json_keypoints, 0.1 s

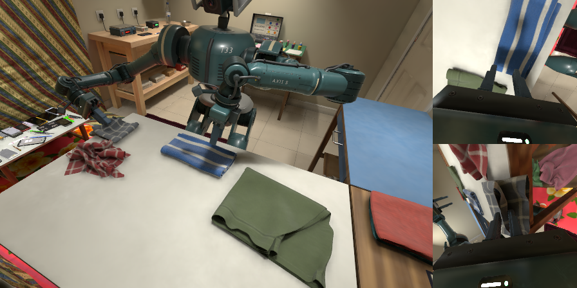R 402 -331 787, 0 82 -58, 0 -58 -82, 17. L 414 159 899, 4 -15 -99, -100 -2 -4, 35. Base. Camera 889 336 1275, -73 -27 -62, -40 91 7
{"right": {"points": [402.9, -429.2, 855.9, 402.3, -320.6, 801.6, 402.3, -342.0, 771.5]}, "left": {"points": [409.0, 176.5, 1017.7, 386.2, 158.3, 898.1, 441.1, 159.6, 900.0]}, "base": [0.0, 0.0, 0.000]}

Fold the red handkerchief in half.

{"right": {"points": [402.9, -429.9, 860.8, 402.5, -321.1, 806.2, 402.5, -345.3, 773.2]}, "left": {"points": [409.1, 176.3, 1017.7, 386.2, 158.2, 898.1, 441.1, 159.6, 900.0]}}
